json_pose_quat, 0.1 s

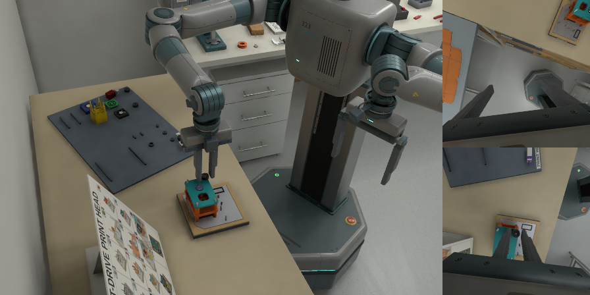R 633 -5 101, 0 -1 -100, -89 45 0, 28. L 454 347 251, 0 0 -100, 0 -100 0, 128. Base. Camera 1342 647 1043, -58 -49 -66, -67 74 4
{"right": {"position": [0.633, -0.005, 0.101], "rotation": [0.003, 0.526, -0.850, 0.002], "gripper": 0.028}, "left": {"position": [0.454, 0.347, 0.251], "rotation": [0.000, 1.000, 0.001, -0.001], "gripper": 0.128}, "base": [0.000, 0.000, 0.000]}

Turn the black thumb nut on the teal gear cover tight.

{"right": {"position": [0.633, -0.006, 0.100], "rotation": [0.003, 0.766, -0.643, 0.003]}}
